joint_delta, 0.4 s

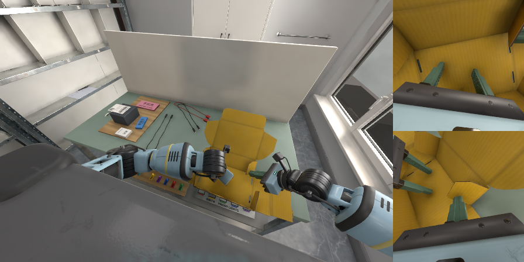R joints 62 51 -77 112 -116 37 -6, 442 -114 895, 32 63 -71, 90 -44 1, 0. L joints 59 21 -75 109 -146 87 52, 406 14 868, 33 -16 -93, -45 -89 -1, 66. Torso joints 499. Base. Camera 113 27 1426, 66 23 -71, 33 -94 0

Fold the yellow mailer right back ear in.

R488442502456449503537518 L498495492490491502502501 B500500500
